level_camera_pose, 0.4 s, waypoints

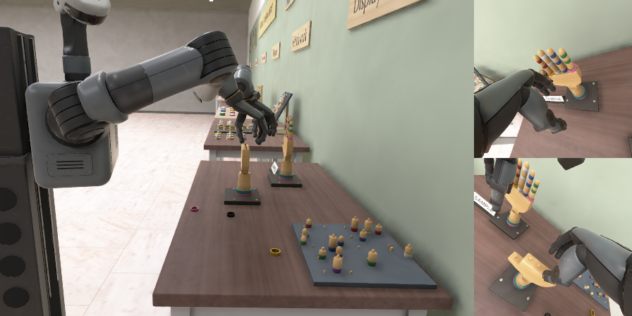R 50 203 1137, -1 100 2, 99 1 11, 37, tips 17 20 123, 26 74 124, 6 73 124, -15 73 121. L 111 214 1338, 0 100 -1, -81 0 -59, 67, tips 17 -4 123, 27 -88 124, 6 -88 125, -16 -88 121. Base. Camera 1156, 1 23 97, 100 -3 0
R512551534499600502599501511037t500500500i500500500m500500500r500500500 L528553584500600499419500441067t500500500i500500500m500500500r500500500 B500500500

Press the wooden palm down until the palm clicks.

R516553533499600501599501511038i500501500 L528554584500600499419500441068m500501500
